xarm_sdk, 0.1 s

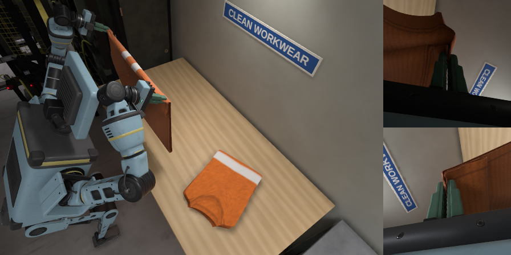R 528 -217 484, 84 0 -53, -53 1 -84, 4. L 524 399 484, 85 -1 -53, 53 0 85, 4. Base. Camera 264 -805 1104, 36 52 -78, 84 -54 3
right.set_servo_cartesian([528.0, -217.3, 483.6, -122.3, 0.4, -90.2])
right.set_gripper_position(33)
left.set_servo_cartesian([523.9, 399.0, 484.1, 122.1, 0.5, 89.6])
left.set_gripper_position(34)
base.move(0.0, 0.0, 0.0)

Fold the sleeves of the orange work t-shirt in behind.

right.set_servo_cartesian([558.5, -217.9, 454.6, -123.9, 0.1, -90.2])
right.set_gripper_position(13)
left.set_servo_cartesian([553.7, 399.5, 455.0, 123.7, 0.7, 89.6])
left.set_gripper_position(0)
